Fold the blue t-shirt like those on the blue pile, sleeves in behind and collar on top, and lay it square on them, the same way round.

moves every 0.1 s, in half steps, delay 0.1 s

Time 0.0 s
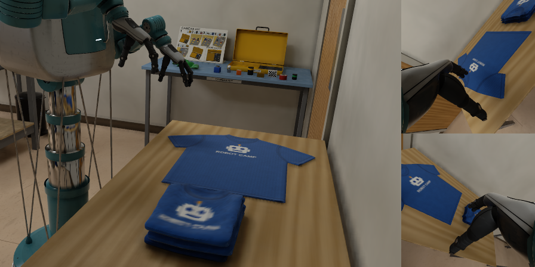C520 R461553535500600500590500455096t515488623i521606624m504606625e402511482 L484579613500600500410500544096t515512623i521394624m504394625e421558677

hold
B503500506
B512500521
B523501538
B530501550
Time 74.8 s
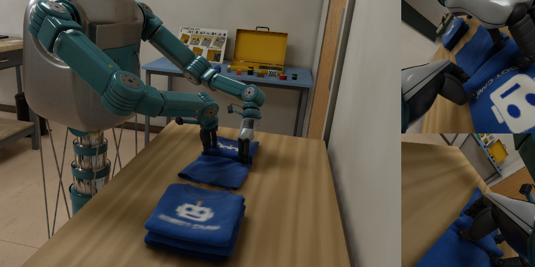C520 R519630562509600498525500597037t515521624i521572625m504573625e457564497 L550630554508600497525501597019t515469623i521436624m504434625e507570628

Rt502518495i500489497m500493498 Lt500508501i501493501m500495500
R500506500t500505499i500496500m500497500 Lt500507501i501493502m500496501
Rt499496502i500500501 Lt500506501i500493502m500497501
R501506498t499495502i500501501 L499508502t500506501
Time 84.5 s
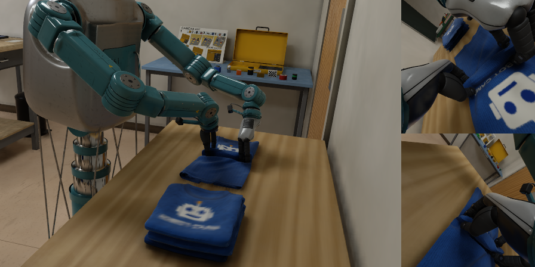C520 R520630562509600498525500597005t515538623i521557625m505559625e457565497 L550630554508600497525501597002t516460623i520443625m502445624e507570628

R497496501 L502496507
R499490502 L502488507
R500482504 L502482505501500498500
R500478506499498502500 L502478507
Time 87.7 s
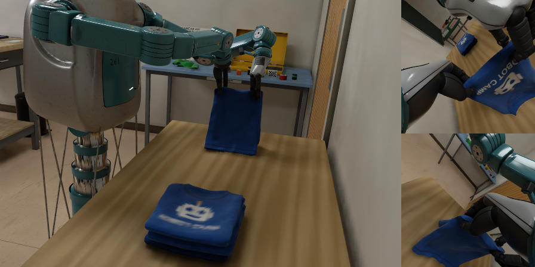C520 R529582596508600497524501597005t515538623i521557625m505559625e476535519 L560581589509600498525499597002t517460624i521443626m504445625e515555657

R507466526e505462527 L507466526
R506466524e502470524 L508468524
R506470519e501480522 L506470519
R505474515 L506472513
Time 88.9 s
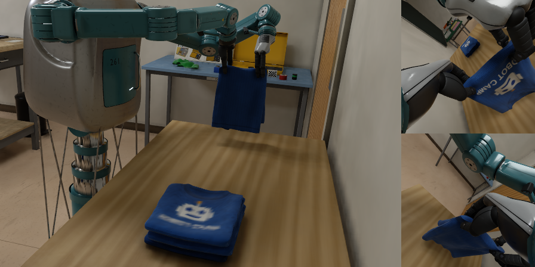C520 R532564606508600497524501597005t515538623i521557625m505559625e477520530 L563563598508600498525499597002t517460624i521443626m504445625e518546659

R501488503 L501490503
R501492503 L501492503
hold
hold
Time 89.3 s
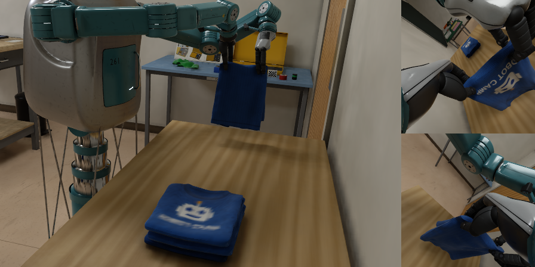C520 R532561606508600497524501597005t515538623i521557625m505559625e477519531 L563561599509600498525499597002t517460624i521443626m504445625e518544659

hold
hold
hold
hold
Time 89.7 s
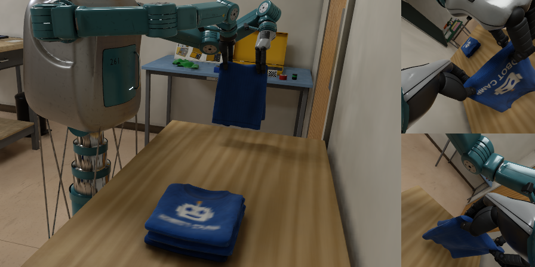C520 R532561606508600497524501597005t515538623i521557625m505559625e477519532 L563561599509600498525499597002t517460624i521443626m504445625e518544659

hold
hold
hold
hold
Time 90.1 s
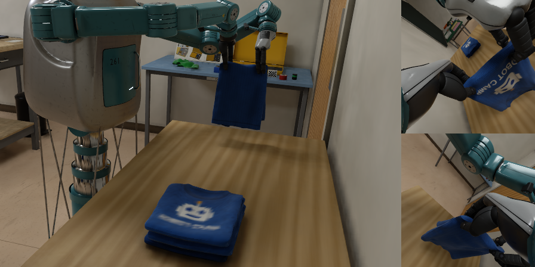C520 R532561606508600497524501597005t515538623i521557625m505559625e477519532 L563561599509600498525499597002t517460624i521443626m504445625e518544659

hold
hold
R498504499 L500506500
R498510499 L500512500
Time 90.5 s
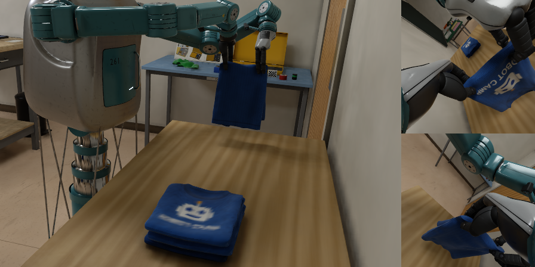C520 R532561606508600497524501597005t515538623i521557625m505559625e477519532 L563561599509600498525499597002t517460624i521443626m504445625e518544659

R499518502500502500500 L498518499
R499522502 L498522499
R499524502501500498500 L500526500
R499524502 L500526500498500499500
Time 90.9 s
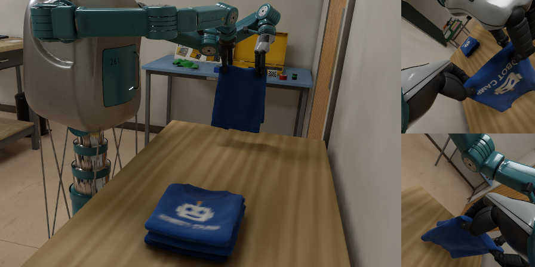C520 R532564606508600497525501597005t515538623i521557625m505559625e477520531 L563564599508600498525499597002t517460624i521443626m504445625e517546660

R499520502 L498520499
R499514502 L500512500
R500506500 L500508500
R500502500
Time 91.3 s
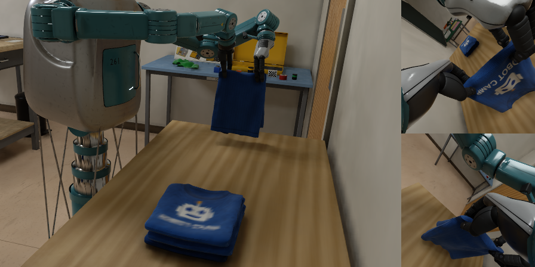C520 R532568607509600498525500597005t515538623i521557625m505559625e477523530 L563568599509600498525500597002t517460624i521443626m504445625e516549661

hold
hold
hold
B500498500
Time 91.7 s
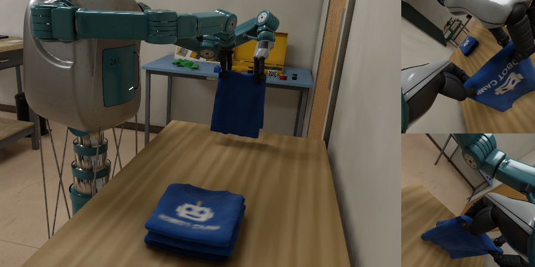C520 R532569607509600498525500597005t515538623i521557625m505559625e477523531 L563569599509600498525500597002t517460624i521443626m504445625e516549661

B501492500
B502483500
L500498496 B504474500
B505467500
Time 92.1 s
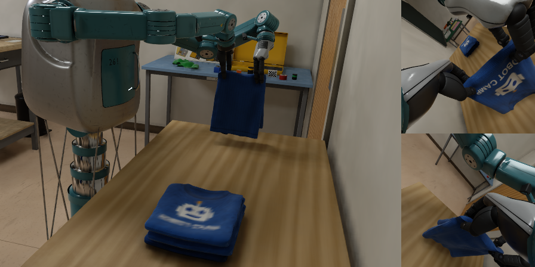C520 R531569604508600497525500597005t515538623i521557625m505559625e476523527 L562569596509600497525500597001t517460624i521443626m504445625e515549657

B506460500
B506453500
B507448500
B508443500
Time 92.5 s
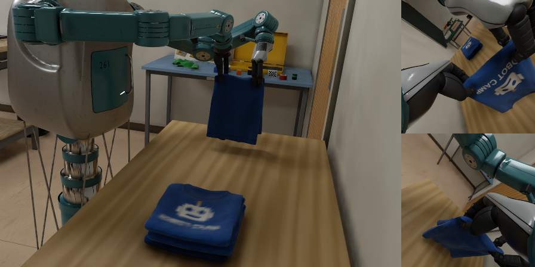C520 R526569586508600497525500597005t515538623i521557625m505559625e472523510 L558569578509600497525500597001t517460624i521443626m504445625e511549640

B509439500
B509436500
B509434500
B509433500
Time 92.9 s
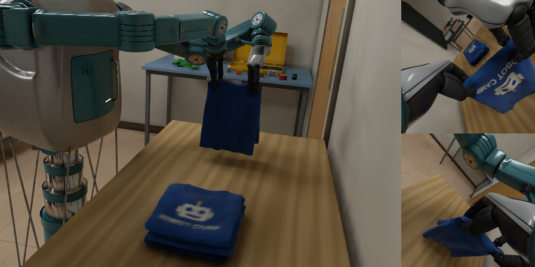C520 R520569559508600498525500597005t515538623i521557625m505559625e465523483 L551569551509600498525500597001t517460624i521443626m504445625e504549613

B509433500
B509434500
B509436500
B509439500
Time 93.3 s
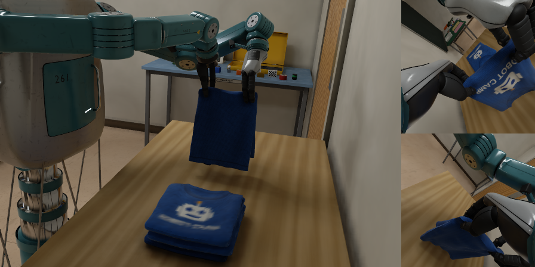C520 R512569530509600498525500597005t515538623i521557625m505559625e457523454 L543569522509600498525500597001t517460624i521443626m504445625e496549584

B508443500
B507448500
B507454500
B506460500
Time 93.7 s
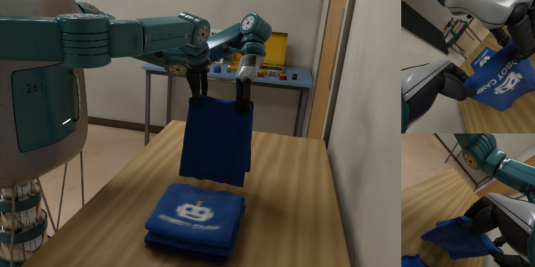C520 R505569504509600498525500597005t515538623i521557625m505559625e450523428 L536569496509600498525500597001t517460624i521443626m504445625e490549558

B504467500
B503475500
B503483500
B502492501
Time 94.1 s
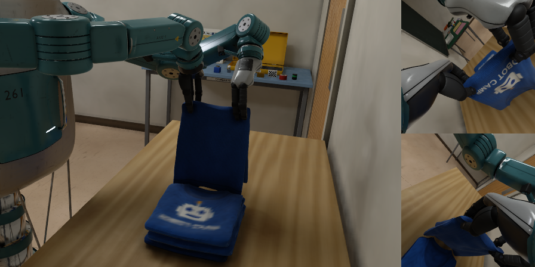C520 R501569489509600498525500597005t515538623i521557625m505559625e447523413 L532569481509600498525500597001t517460624i521443626m504445625e486549543

hold
hold
hold
hold
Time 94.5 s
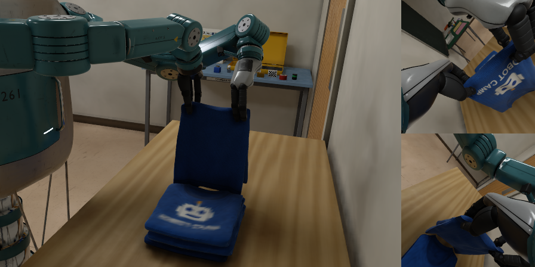C520 R501569488509600498524500597005t515538623i521557625m505559625e446523411 L532569480509600498524500597001t517460624i521443626m504445625e485549542

hold
hold
hold
hold
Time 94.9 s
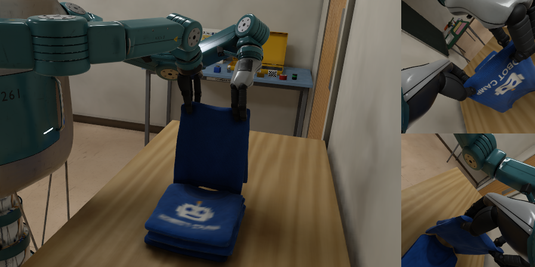C520 R501569488509600498524500597005t515538623i521557625m505559625e446523411 L532569480509600498525500597001t517460624i521443626m504445625e485549542

hold
hold
hold
hold
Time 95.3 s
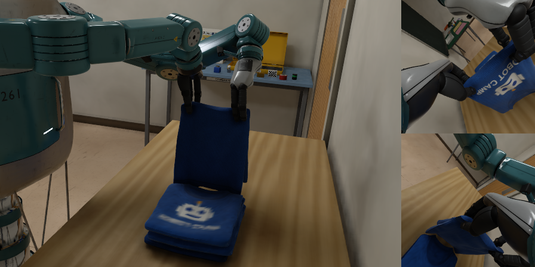C520 R501569488509600498524500597005t515538623i521557625m505559625e446523411 L532569480509600498525500597001t517460624i521443626m504445625e485549541

hold
hold
R499500497 L499500497
R498502493 L498502493
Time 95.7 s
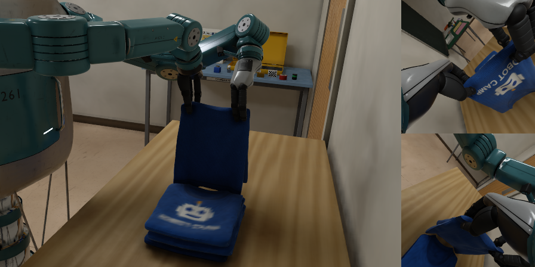C520 R501569487509600498524500597005t515538623i521557625m505559625e446523411 L532569480509600498524500597001t517460624i521443626m504445625e485549541

R498502489 L496502488
R495504483502500501500 L495504483502500501500
R495504479 L495504479
R494506476503500499500 L496504477503500499500
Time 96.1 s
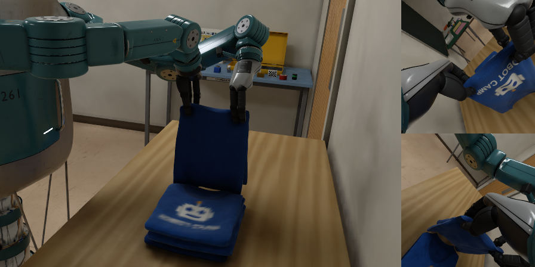C520 R500569485508600498524500597005t515538623i521557625m505559625e446524408 L531570477509600498525499597001t517460624i521443626m504445625e486549540

R494506476503500499500 L495506475503500499500
R495508475m500486494 L493508474503500499500
R493508474502500501500 L493508474
R493510474504500500500t505535482 L493508474503500499500
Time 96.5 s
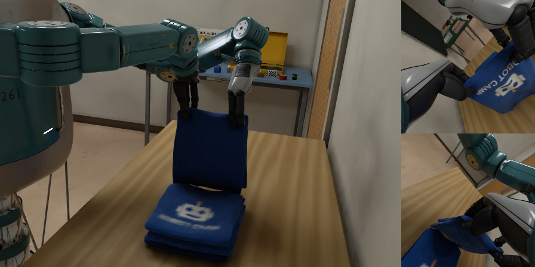C520 R499571479509600500525498597005t515538623i521557625m505559625e446525401 L530571472509600500525498597002t517460624i521443626m504445625e486550537

R495512475 L495512475504500500500
R495516475504498500500 L495516475504500500500
R495520473506498500500t505535481i498475488 L493520474504498500500
R493524472507500498500 L493526472507498498500
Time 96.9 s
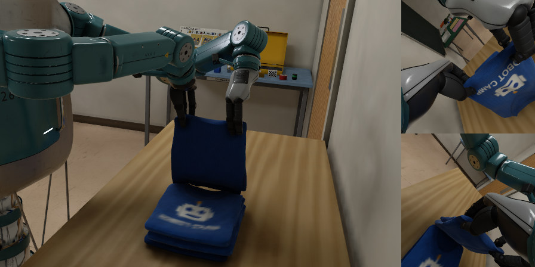C520 R498574474510599503524494597005t515538623i521557625m504559626e445528394 L529574466510599503525495597002t517460624i521443626m504445625e487551533

R493528472507500498500e487522461 L494528470508500496500
R493530472507498498500t505536481m501485493e486520463 L493530472508500496500
R493530474507498498500 L493530474507498498500
R493528474507500498500m500485493 L493528474507498498500
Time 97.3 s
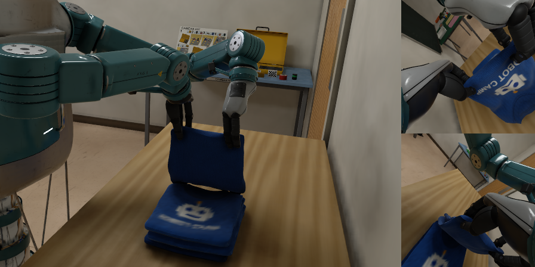C520 R496580468511599509523489597005t516538623i522557625m505559626e442533386 L527580460512599509524489596002t517460624i521443626m504445625e487552529

R493528474507500498500 L495524475507500498500
R495526475507498498500i497474487 L495524475507500498500
R493526474506498500500 L493526474507500498500
R493526472507500498500 L493526474507500498500
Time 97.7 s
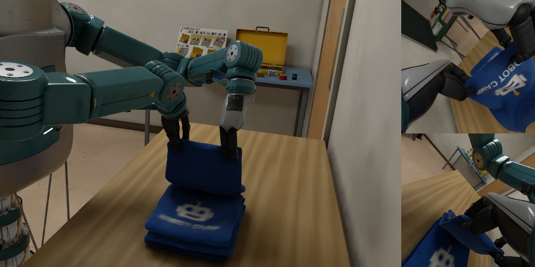C520 R495586463512598514523484596005t516538623i522557625m504559626e439538380 L526586455512598514523483596002t517460624i521443626m504445625e486554524

R493526472507500498500 L493526472507498498500
R493528472507500498500 L493526472505498498500
R495526475507500498500 L493526474505500498500
R494524476507500498500 L494526476507500498500
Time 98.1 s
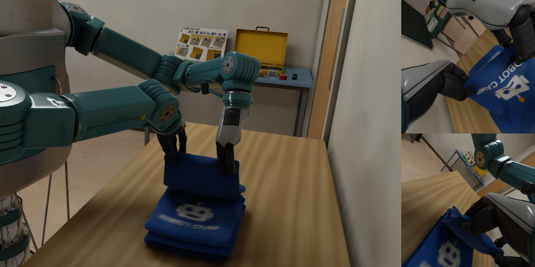C520 R493592457514597519523478595005t515538623i521557626m503559626e435544374 L524591449514597519522479595002t517461624i521443626m504445625e486555518

R493524478t505536481 L494522476505500498500
R495522479504498500500 L495520479505498498500
R496518482504498500500 L496518482
R497516484504500500500m501484492 L497516486504500500500
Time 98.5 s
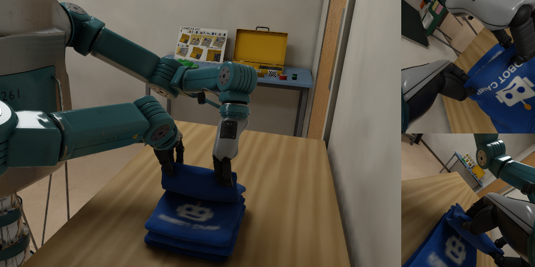C520 R492596453514596523522474594005t515539623i521558626m503559626e431550371 L523596445515596523521474594002t517461624i521443626m504445625e485556513

R497510490 L497510490
R498506493 L498506493
R499502497501500498500
hold
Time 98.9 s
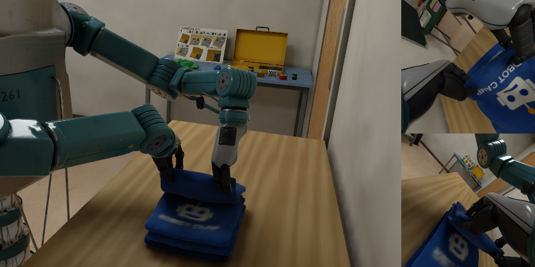C520 R492598451515596524522473594004t515539623i521558626m501559626e429552369 L523598443515596524522473594002t517461624i521443626m504445625e485556511

R500500500
Ri499472486
hold
R499502497502500501500 L499502497503500499500
R498506493 L498506493
R497514484504500500500 L497512484504498500500
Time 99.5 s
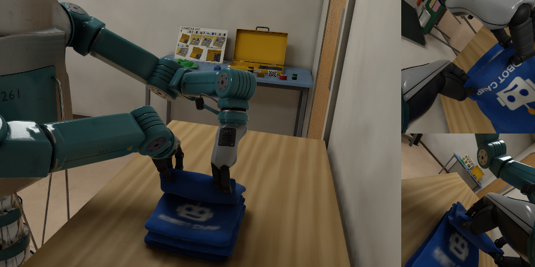C520 R491599450515596525522472594004t515539623i520558626m501558626e428553369 L522599442515596525522472594002t517461624i521443626m504445625e485556510

R495518479507500498500 L495518479507498498500
R495522475507500498500e480518486 L495522475507500498500
R493524474507498498500e479518488 L495524473508500496500
R493524472510498497500 L493524472510498497500
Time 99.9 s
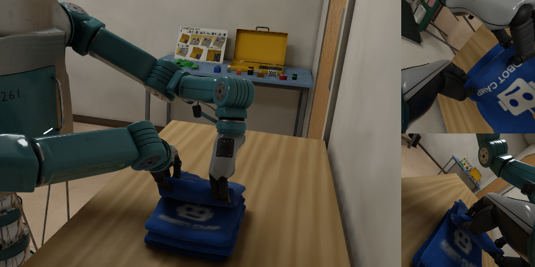C520 R490603446516594529521468592004t515539623i520558626m501559626e425556367 L522603438516594529521468592002t517461624i521443626m504445625e484556505

R493524472510500497500 L493522472510498497500
R495522475507500498500 L493520474507500498500i498527487
R496520477506500500500 L493518478505500498500
R496516482506500500500 L496516482505500498500
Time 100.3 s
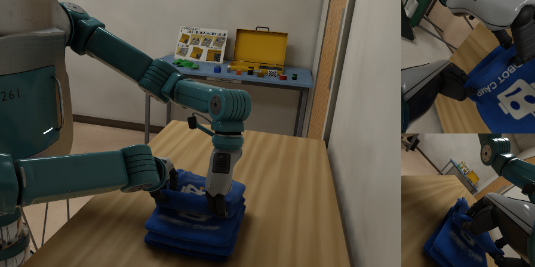C520 R489607440517592535520462590004t515539623i520558626m501559626e419561365 L520607432517592535520462590002t517461624i521443626m504445625e481555496

R495514483505500498500 L496514482505500498500t503462479i498527486
R496512482505500498500 L496512482505500498500
R496514482504500500500 L495512483504498500500
R495512483504500500500 L495512483504498500500
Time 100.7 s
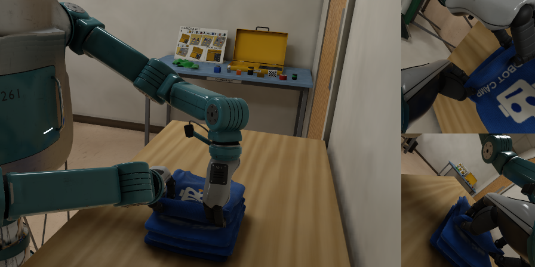C520 R488610437518591539519458589004t515539623i520558626m501559626e416565364 L519610429518590539519458589002t517461624i521444626m504445625e479554490

R495510485505500498500 L495512483505500498500m501513493
R497510486505498498500 L495510485505500498500e493484474
R497510486504498500500 L497508486e494482476
R498510489 L498508489503500499500e494488476
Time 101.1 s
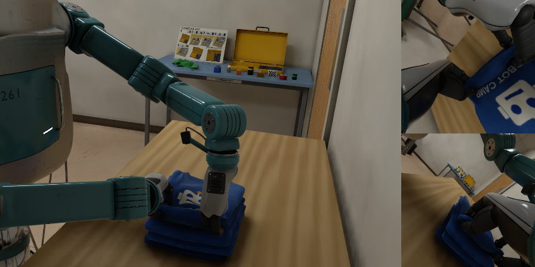C520 R487613433519589542518455587004t515539623i520558626m501559626e413567364 L518612426519589542518454587002t517461624i521444626m506445625e477551484

R498508489502500501500 L497508490503500499500m499513493e493492478
R499506491 L497506490e495492483
R500506494503502499500 L500506494e496494488
R500506496 Lt504462479e498498493
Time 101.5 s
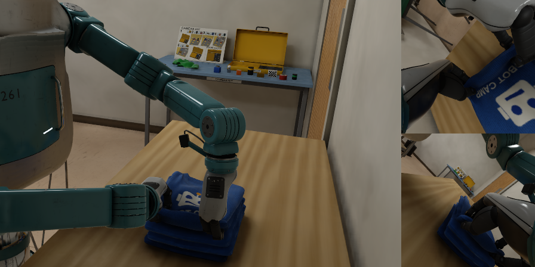C520 R487613432519588543518453587004t515539623i520558626m501559626e413568364 L518613424520588544518453586002t516461624i521444626m503445625e475548480

R500504496500500500500 L499504497500500500500
R501504498
hold
hold
hold
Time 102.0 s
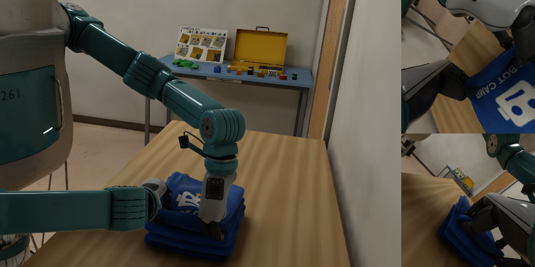C520 R487614432519588544518453586004t515539623i520558626m501559626e412569364 L518614424520588544518453586002t516460624i521443626m503444626e475548479

R500500500500500500500 L500500500500500500500
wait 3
R501504498
R501504498497500501500t504529486i499477489m503488494 L502504501499500502500t503470485i498522489m502511494
R499502497t502512496i500490496m503495497 L502502501t501488496i499509496m501503498
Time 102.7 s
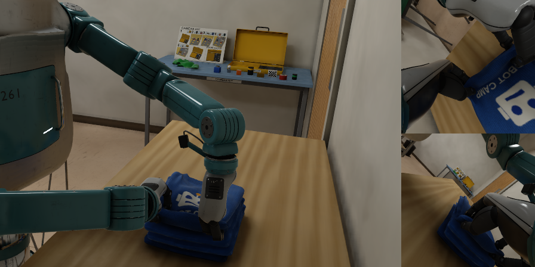C520 R487613432519588544518453586004t515539623i520558626m501559626e412569364 L518613424520587544518452586002t516460624i521443626m503444626e475548479

R499500497t500498500i500499499m502500499 L501498498t499501500i499501499m501499499
R499500497t500493501i499505499m502503499 Lt498509500i498495499m500494499e505492504
R499498497t500495501i499501499m501500499 L501498498497500501500t498505500i499500499m500498499
R499496497t500491500i500506499m501505499 L500496500t499509500i500494499m500493500
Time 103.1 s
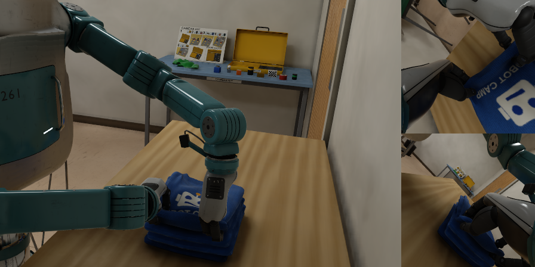C520 R487613431519588543518453587010t515535624i521560626m503561626e412568364 L518613423519588544518453586007t516464624i521441626m504442625e475547478

R500496500t500494500i500504499m501503499 L500494500t499506500i500497500m500497500
R500496500t500490500i500508500m501508500 L501496498t500508500i500492500m500493500
R499494497t500496500i500503501m500503501 L500496496t500502500i500497500m500498500
R500494496t500496500i500505501m499505501 L498494495t501505500i500494500m500494500
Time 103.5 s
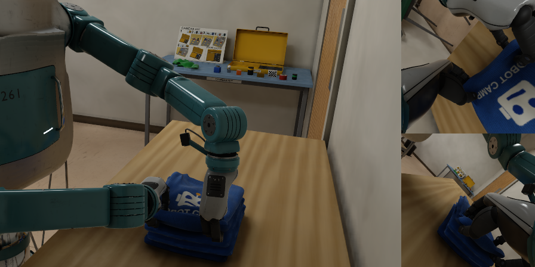C520 R487613431519588543518454587023t515527624i521566624m505565625e412568363 L518612423519588543518454587021t514472624i521436625m504436625e476546479

R500494496 L499494497t500502500i500497500m500497500
R498494495t500497500i500504500m500504500 L500494496t500505500i500495500m500494500
R498494493497500501500t500499500i500502500m500502500 L498494493t500502500i500498500m500497500
R497492490t500497500i500503500m500503500 L496492488t500504500i500496500m500496500
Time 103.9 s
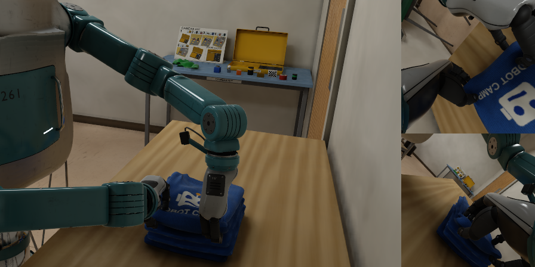C520 R486611430519588543518454587032t515523624i521571625m504570626e411567362 L518611422519588543518454587030t515476624i521431625m504431625e475545478

R496492488497500501500 L496492488497500501500
R494490487497500501500t500496500i500503500m500503500 L494490487496500500500t500504500i500496500m500497500e503490499
R496488488496500500500t500498500 L496490488496500500500e504488501
R496488488496500500500t500497500i500503500m500503500 L495488490495500502500t500503500i500497500m500497500
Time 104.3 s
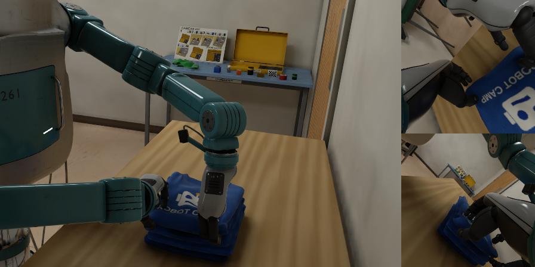C520 R485610427518589541519456588038t515521624i521574626m504573626e411565360 L517609420518589542518455588038t515480624i521427625m504427625e474543476

R495488490496500500500i500502500 L495488490495500502500t500503500m500497500
R496484492493500502500t500497500i500503500m500503500 L497482490493500502500i500497500m500497500
R496480492493502502500i500501500 L496478492493500502500t500503500
R494474493493502502500t500497500i500503500m500503500 L495474496491502501500i500497500m500498500e522490527
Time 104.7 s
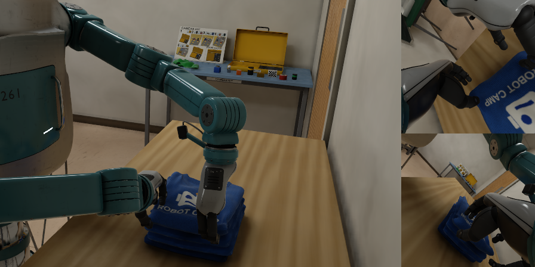C520 R485607425518591537519460589043t515518624i521576626m504576626e410563358 L516606417517591538519459589045t515483624i521424625m504423625e476542478

R493472495490500503500i500502500 L493472495490502503500t501503500m500498500e524484532
R494468498488500504500t500497500i500503500m500503500 L492470497488500504500i500498500m500497500e524486532
R494468498488502504500 L494470498488500504500t500503500i500498500e520492533
R494466498489502502500t500497500i500502500 L496468500489502502500t500502500i500498500m500498500
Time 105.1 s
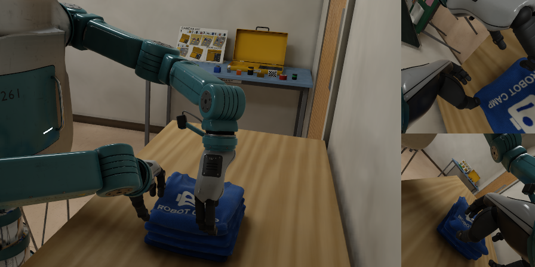C520 R483601424516594531521466592049t515515624i521579626m504579626e411557354 L514601416516594531520466592050t515486624i521421625m504421625e481540484

R494468500489500502500i500502500m500501500 L493470502490502503500t500502500i500498500m500498500
R495470502490500503500m500502500 L495470502490500505500
R494470504490500503500t501498500i500502500e511466493 L494470504490500505500t500502500i500498500m500498500
R493468506489500502500 L493468506489502502500
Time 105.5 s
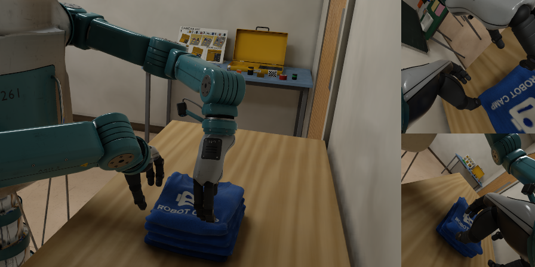C520 R482594424514596523522474594054t515513624i521581626m504581626e412551352 L513594416514596524522474594054t515488624i521419625m504418625e484538490

R492468505488502504500t500498500i500502500m500502500 L492466505489502502500t500502500i500498500
R491468507488502504500i500501500 L492468505488500504500
R491468507489500502500i500501500 L492468505488500504500m500499500
R491468507490500503500t500499500 L493470508489502502500
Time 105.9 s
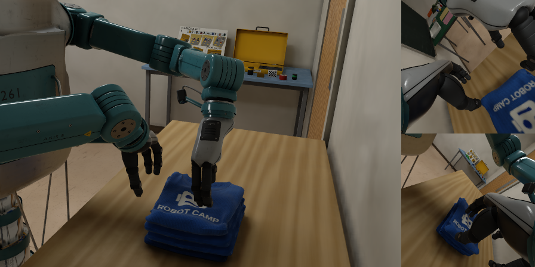C520 R480587424512598514523484596057t515511624i521583626m504583626e414543351 L511587417512598515523483596057t515489624i521417625m504417625e487538497

R492470505490502503500t500499500i500501500 L491472507490502503500t500501500i500499500
R493476506490502503500 L492476505492500504500
R494480504493500502500 L494480504493500502500
R495486502495500502500 L495486502495500502500
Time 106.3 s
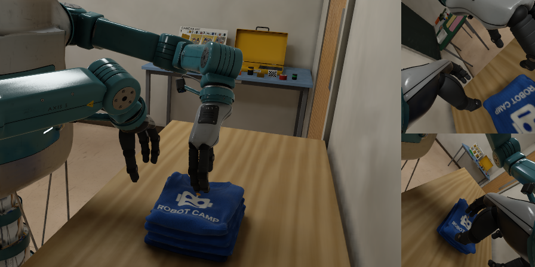C520 R478581425511599506525491597059t515510624i521584626m504584626e417538351 L509581418511599507524490597059t515490624i521416625m504416625e489538503

R497490503497500501500 L497492501
L500496500497500501500
R500498500 L500498500
hold
